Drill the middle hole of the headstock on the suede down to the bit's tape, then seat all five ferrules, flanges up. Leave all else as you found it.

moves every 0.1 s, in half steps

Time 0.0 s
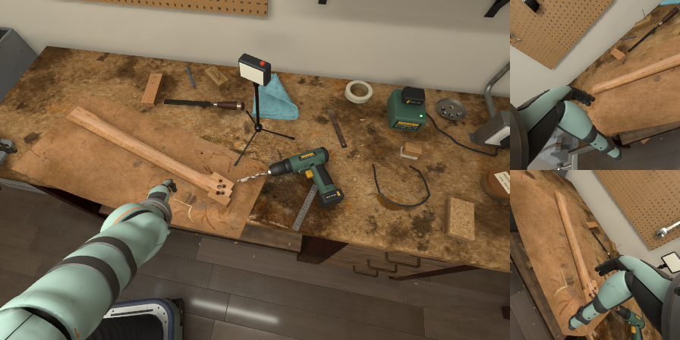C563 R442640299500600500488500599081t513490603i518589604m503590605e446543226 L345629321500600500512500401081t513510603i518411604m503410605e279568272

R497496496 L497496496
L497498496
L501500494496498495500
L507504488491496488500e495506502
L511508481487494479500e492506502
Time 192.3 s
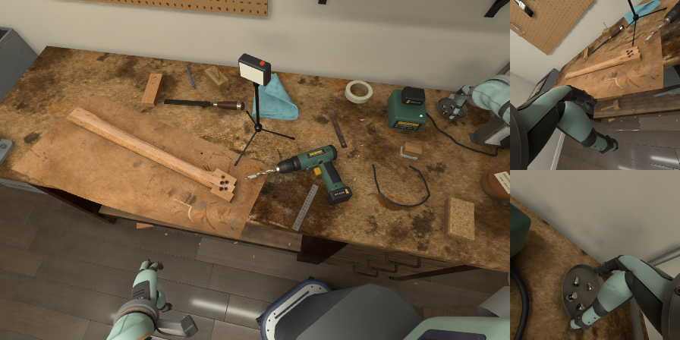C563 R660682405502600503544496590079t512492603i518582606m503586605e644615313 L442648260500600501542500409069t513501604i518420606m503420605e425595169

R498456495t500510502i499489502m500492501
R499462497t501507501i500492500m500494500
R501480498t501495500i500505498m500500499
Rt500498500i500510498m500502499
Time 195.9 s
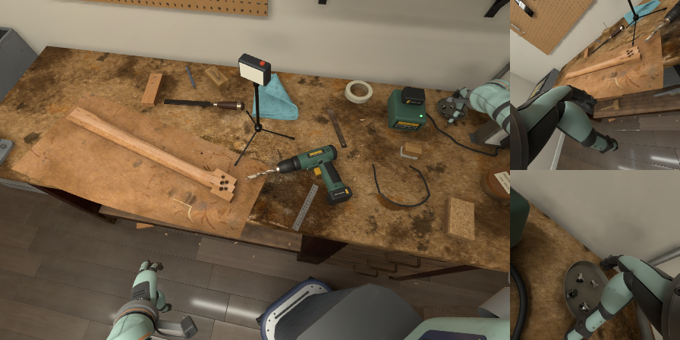C563 R661687406501600503544497590081t513475595i518603595m503604596e640619314 L442648260500600501542500409069t513501604i518420606m503420605e425595169

R499506497497500501500
R501502498
R501502498
hold
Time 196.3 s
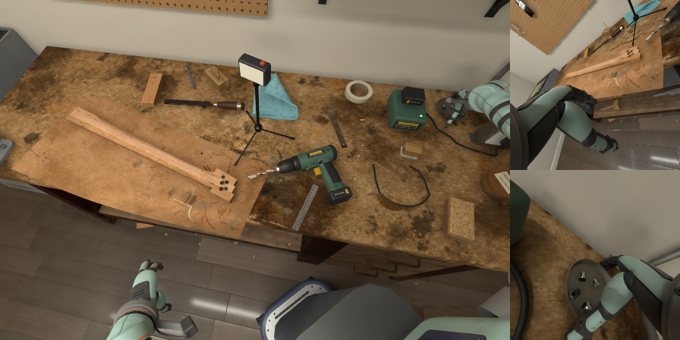C563 R661688406501600502544498590081t513475595i518603595m503604596e638621316 L442648260500600501542500409069t513501604i518420606m503420605e425595169

Rt500501500
hold
hold
hold
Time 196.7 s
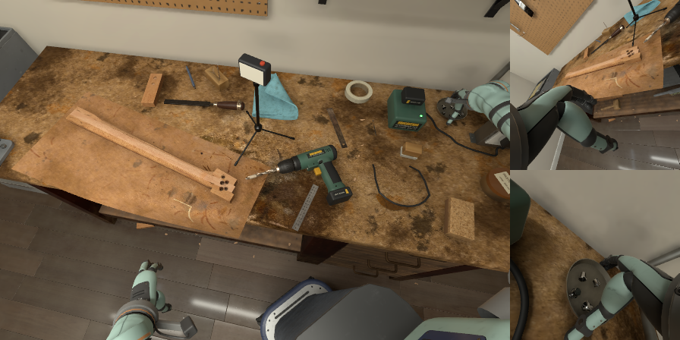C563 R661688406501600502544498590081t513475594i518603595m503604596e638621316 L442648260500600501542500409069t513501604i518420606m503420605e425595169

R500496496t500506503i500495502m500497501
R501492498t501523510i499484507m500491503
R501490498t503543511i499471508m500484504
Rt505553506i499466505m500482503
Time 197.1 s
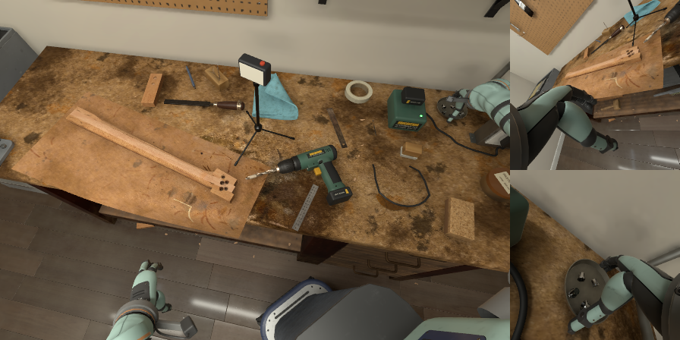C563 R661687406501600501544499590081t513487601i517594600m503594599e639620315 L442648260500600501542500409069t513501604i518420606m503420605e425595169

R501498498t505550503i499467503m500486502
Rt505551500i499463503m500484503
Rt503550499
Rt502546500i500466504m501486503
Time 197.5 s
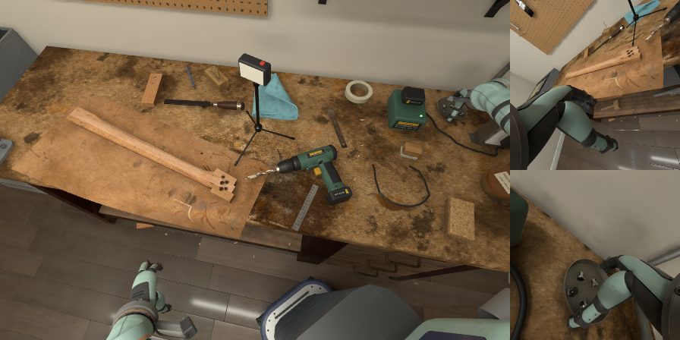C563 R661687406501600501544499590081t515489602i517593600m503593600e639620315 L442648260500600501542500409069t513501604i518420606m503420605e425595169

R500502500503500499500t500539501i500473504m501489502
Rt498531502i500479504m501493501
Rt498522503i500484504m500496501
Rt498513502i500490503m500499500
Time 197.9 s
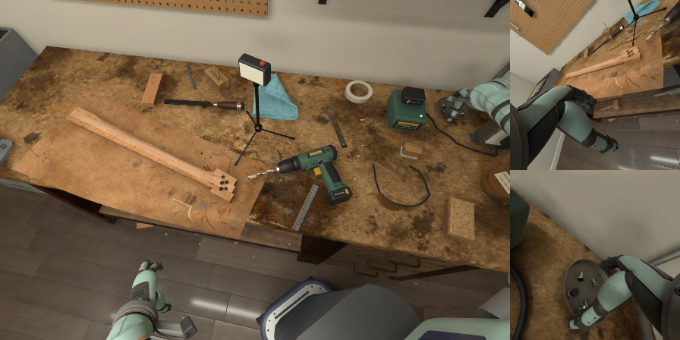C563 R661687406501600501544499590081t513488602i518593600m504593601e639620315 L442648260500600501542500409069t513501604i518420606m503420605e425595169

R504500497t497505501i500495502m500501500
R502498497t497504500i500494502
R501496498504500497500t497503500
Rt498508502i499487505m500494503
